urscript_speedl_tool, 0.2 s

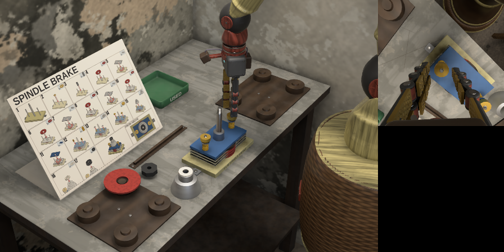R 118 941 1407, 1 100 0, 14 0 -99, 40. Base. Camera 1072, 0 58 81, 100 1 0

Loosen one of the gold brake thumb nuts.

speedl(in_tool([0.001, 0.003, 0.042, 0.00, 0.00, 0.00]), a=5)
rq_move(177)
set_base([0.000, 0.000, 0.00])
